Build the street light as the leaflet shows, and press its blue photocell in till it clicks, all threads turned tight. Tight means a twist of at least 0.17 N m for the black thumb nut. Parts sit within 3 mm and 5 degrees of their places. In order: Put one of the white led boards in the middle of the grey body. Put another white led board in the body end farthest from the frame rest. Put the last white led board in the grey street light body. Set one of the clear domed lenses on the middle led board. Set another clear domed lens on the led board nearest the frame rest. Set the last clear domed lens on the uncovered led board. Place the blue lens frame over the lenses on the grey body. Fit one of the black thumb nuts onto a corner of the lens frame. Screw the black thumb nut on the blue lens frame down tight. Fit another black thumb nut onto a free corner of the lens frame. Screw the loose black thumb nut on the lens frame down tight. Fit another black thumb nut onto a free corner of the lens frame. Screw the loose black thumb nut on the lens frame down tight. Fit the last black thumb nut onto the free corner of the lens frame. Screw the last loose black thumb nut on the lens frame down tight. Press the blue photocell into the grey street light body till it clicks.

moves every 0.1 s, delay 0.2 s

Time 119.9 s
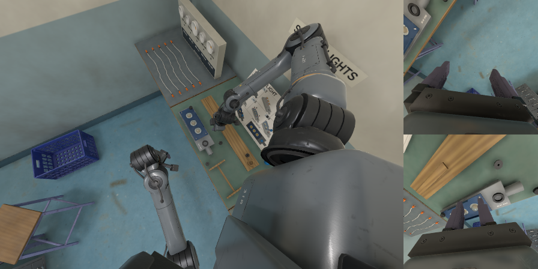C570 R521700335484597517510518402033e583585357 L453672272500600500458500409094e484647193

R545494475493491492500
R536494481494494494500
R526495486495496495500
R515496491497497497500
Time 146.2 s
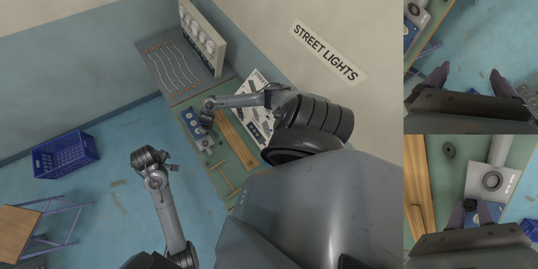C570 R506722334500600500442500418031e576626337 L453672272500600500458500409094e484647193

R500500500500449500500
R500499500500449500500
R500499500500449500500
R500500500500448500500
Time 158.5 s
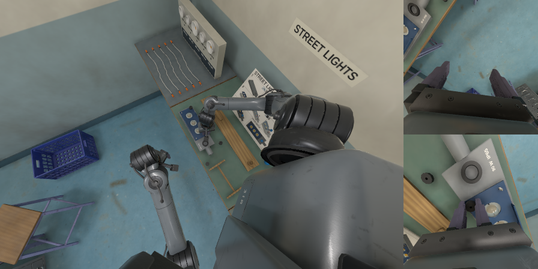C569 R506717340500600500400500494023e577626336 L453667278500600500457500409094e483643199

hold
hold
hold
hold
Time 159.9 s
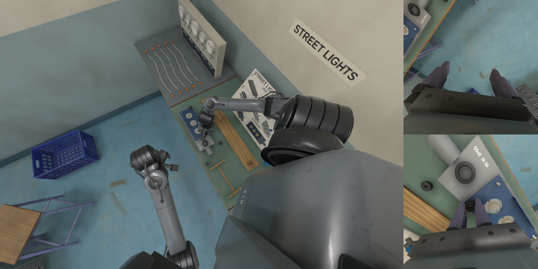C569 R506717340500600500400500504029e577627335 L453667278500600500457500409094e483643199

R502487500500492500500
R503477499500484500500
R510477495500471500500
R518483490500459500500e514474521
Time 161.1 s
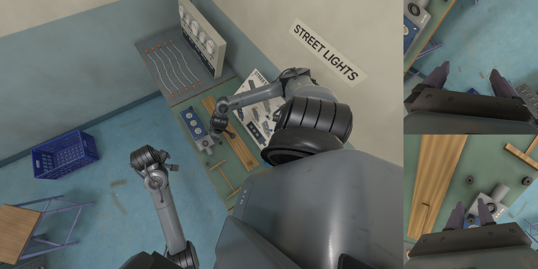C569 R522709330500600500471500404033e588607349 L453667278500600500457500409094e483643199

R512522493500462500500
R505523497500472500500
R501515499500485500500
hold
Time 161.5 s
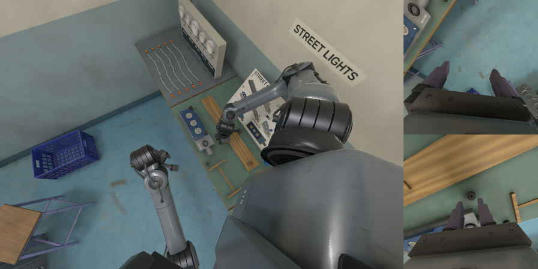C569 R530716326500600500535500406033e589604350 L453667278500600500458500409094e483643199

hold
hold
hold
hold
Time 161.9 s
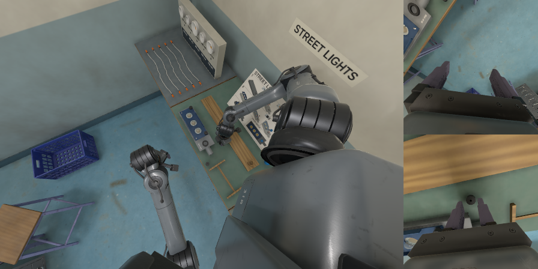C569 R530720325500600500547500412033e589606349 L453667278500600500457500409094e483643199

hold
hold
hold
R501500500
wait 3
R501508501
R502516501
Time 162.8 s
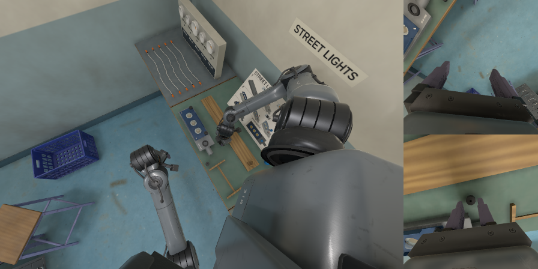C569 R530720325500600500547500412033e589606349 L453667278500600500457500409094e483643199

R502517499
R501513499
R500507500
hold
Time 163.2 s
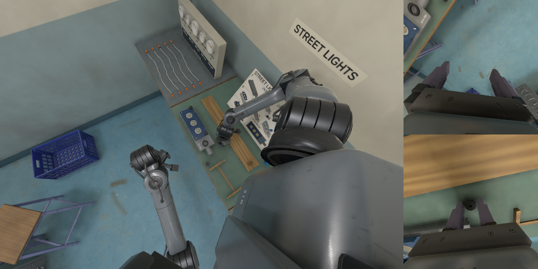C569 R531726325500600500547500412033e589609347 L453667278500600500457500409094e483643199

hold
hold
R500500500500500500487
hold
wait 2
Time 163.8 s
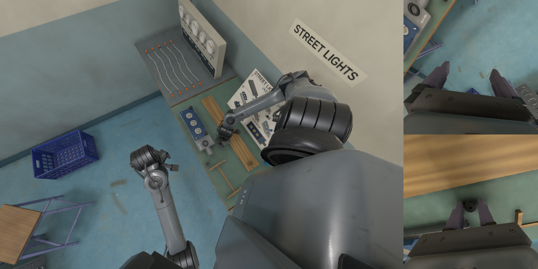C569 R531727326500600500547500412033e589610346 L453667278500600500457500409094e483643199

hold
R500500500500500500493
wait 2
R500490500500493500500
R500479500500484500500
R498475502500472500500
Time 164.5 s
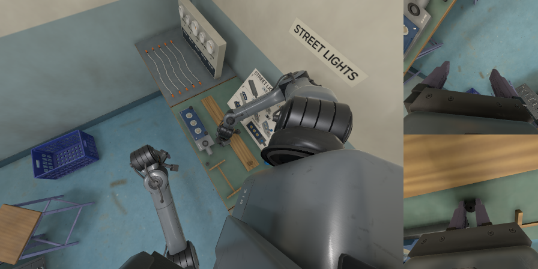C569 R531727326500600500547500412024e589610346 L453667278500600500457500409094e483643199

R495477501500462500500
R492480501500458500500
R490482502500458500500
R488485503500458500500
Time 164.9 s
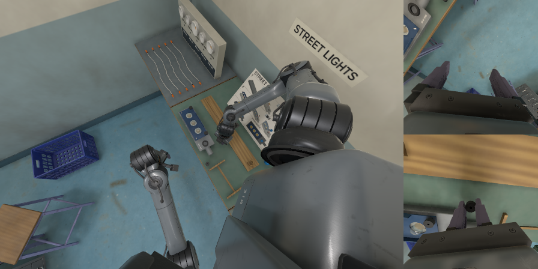C569 R530717326500600500578500437024e587603352 L453667279500600500457500409094e483643199

R485489503500457500500
R484492502500457499500
R482494503500457500500
R482496504500458500500
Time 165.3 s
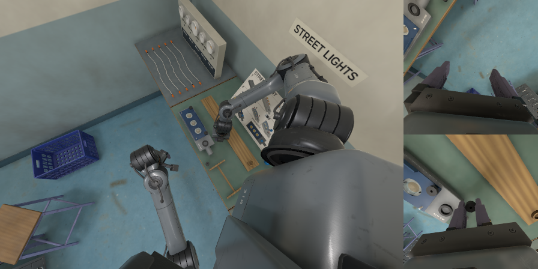C569 R525711327500600500600500497024e583600355 L453667279500600500457500409094e483643199

R483498504500458500500
R483499503500457500500
R483499503500457500500
R483498503500457500500
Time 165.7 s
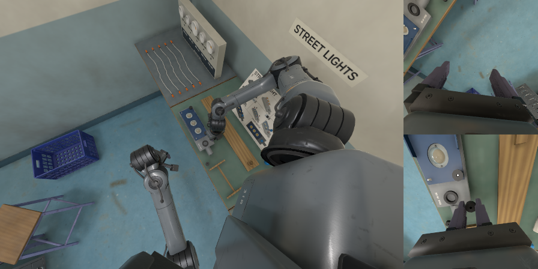C569 R517709328500600500581500558024e577603356 L453667278500600500457500409094e483643199

R482498503500457500500
R482499503500458500500
R482499503500457500500
R482499504500457500500
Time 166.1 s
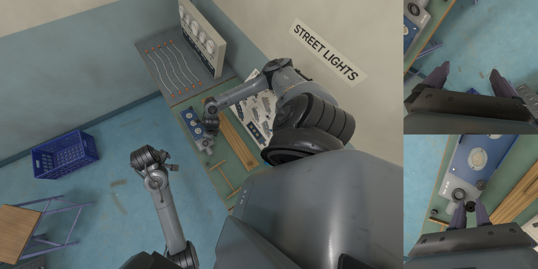C569 R509708330500600500529500596024e571605356 L453667278500600500458500409094e483643199

R482498504500457500500
R480498504500458500500
R480499504500457500500
R480503503500457500500
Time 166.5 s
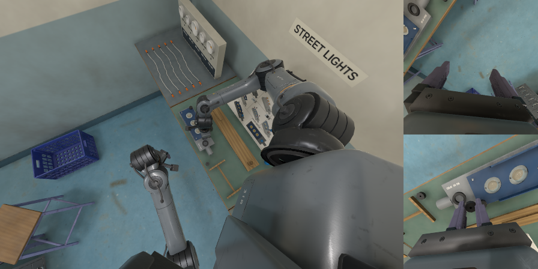C569 R501708331500600500465500594024e564607357 L453667278500600500457500409094e483643199

R482507504500459500500
R488513502500466500500
R494517501500475500500
R498512500500486500500
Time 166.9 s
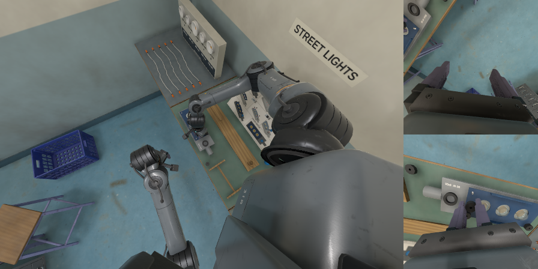C569 R493709333500600500416500554024e556609357 L453667278500600500457500409094e483643199

hold
hold
hold
hold
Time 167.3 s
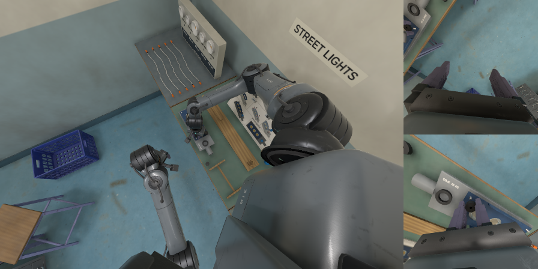C569 R491714333500600500405500532024e553610356 L453667278500600500457500409094e483643199

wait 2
R499501496
R497502493
R497502493
R498501496
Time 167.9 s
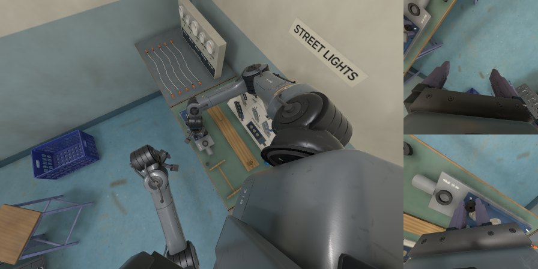C569 R491714332500600500405500532024e553611356 L453667279500600500457500409094e483643199

R500501499
R500503500
R500504500
R500504500
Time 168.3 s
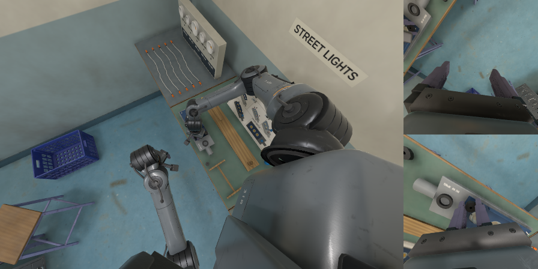C569 R490714331500600500405500532024e552612355 L453667278500600500457500409094e483643199

R500505500
R500506500
hold
hold
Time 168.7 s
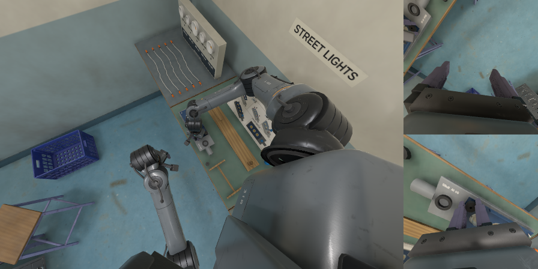C569 R490717331500600500405500533024e552612354 L453667278500600500457500409094e483643199

R500501499500521501500
R500501499500543501500
R501501499500551500500
R501501499500552500500
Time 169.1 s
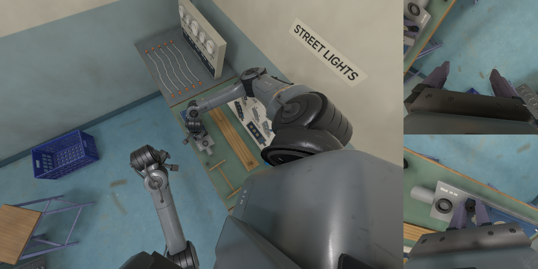C569 R490717331500600500415500552024e552613354 L453667279500600500457500409094e483643199

R501501499500551500500
R501501499500551500500e509511491
R501501499500552500500
R501501498500552500500
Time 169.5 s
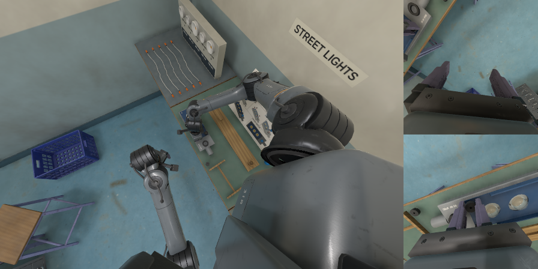C569 R490717331500600500475500597024e555616351 L453667279500600500458500409094e483643199

R501501498500551500500
R501501498499551500500
R501501498499552500500
R501501497500552500500
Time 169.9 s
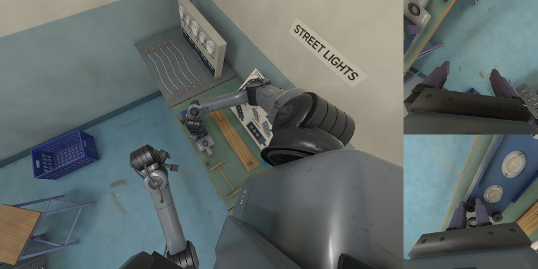C569 R490717331500600500550500586024e558621347 L453667279500600500457500409094e483643199

R501501497500551500500e507513485
R501501497499551500500
R500501497499552500500
R500501497499551500500
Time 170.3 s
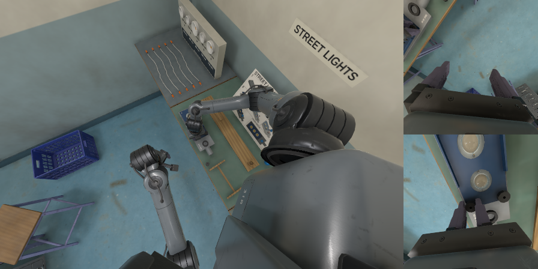C569 R490717331500600501597500526024e561625342 L453667279500600500457500409094e483643199

R500501497499551500500
R500501497499552500500
R499501497499552500500e504514479
R499501497499552500500
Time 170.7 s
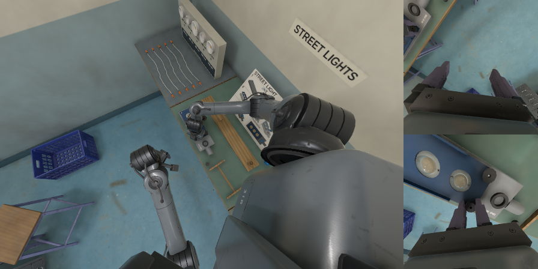C569 R490717332500600501587500451024e563630336 L453667279500600500457500409094e483643199

R499501497499552501500
R499501497499551501500
R498501498499551501500
R498501498499552500500
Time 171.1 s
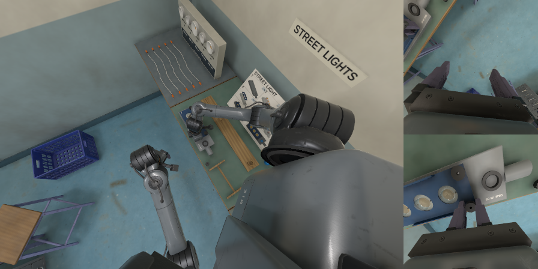C570 R491722325500600500527500404024e564641322 L453672273500600500458500409094e484647193

R498501498499552500500e497515469
R498501498499551501500
R498501499500551501500
R498501499500548501500e494511463
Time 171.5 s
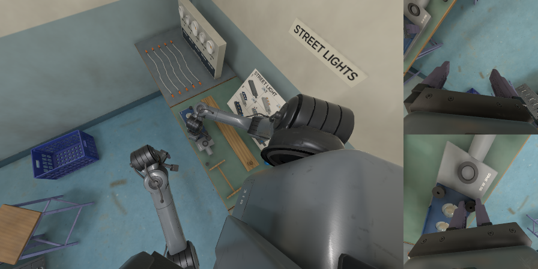C570 R491722325500600500452500412024e564646310 L453672272500600500458500409094e484647193

R499501499499531501500
hold
hold
hold
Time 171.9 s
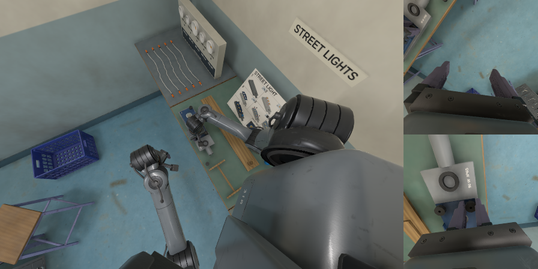C569 R490717331500600500413500450024e561646303 L453667278500600500458500409094e483643199

R499501499500500500510
R499501500500499500507e499501495
R499501500499498500500e499500496
R499501500500493500500e501499504
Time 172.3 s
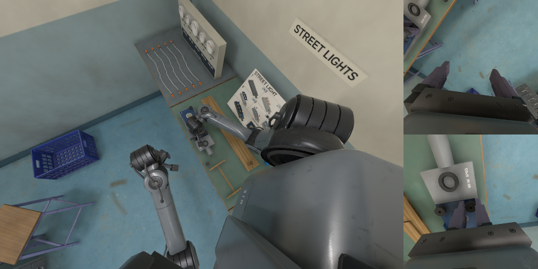C569 R490717331500600500413500452024e561646302 L453667279500600500457500409094e483643199

R499500501500474501500
R500499501500455501500
R500499501500447500500
R500500500500446500500
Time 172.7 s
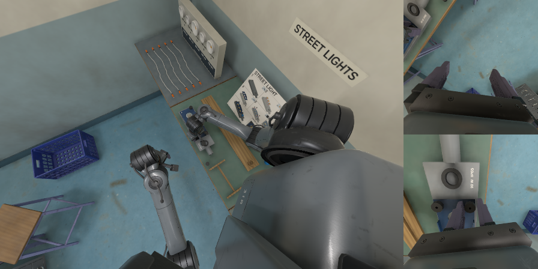C569 R490717331499600500429500429031e562645305 L453667278500600500457500409094e483643199

R500500500500445500500
R500500500500445500500
R500500500500446500500
R500500500500446500500
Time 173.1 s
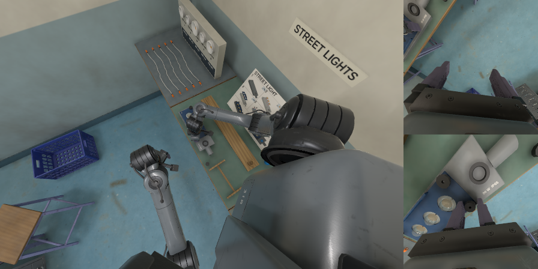C569 R490717331500600500494500400031e564640320 L453667278500600500457500409094e483643199

R500500500500445500500
R500499500499445500500e497488519
R500499500499446500500
R500500500500445500500
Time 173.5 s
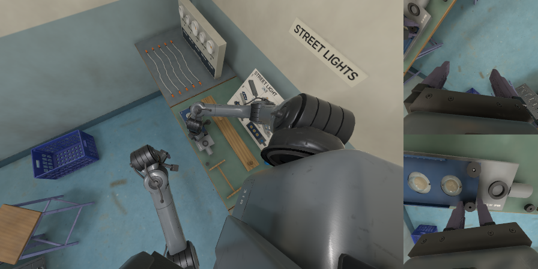C569 R490717331500600500577500437031e563633332 L453667278500600500457500409094e483643199

R500500500500445501500
R500500500500446501500
R500500500500445500500
R500500500500445500500
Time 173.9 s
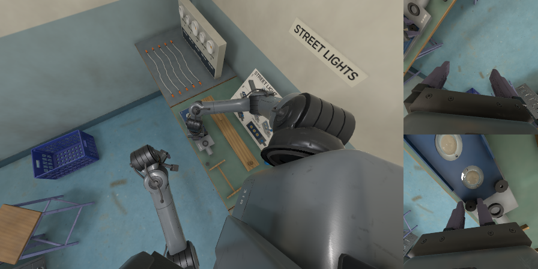C569 R490717331500600500599500514031e562628339 L453667278500600500457500409094e483643199

R499500500500445500500
R500500500500445500500e495491509
R500500500500446501500
R500500500500445501500
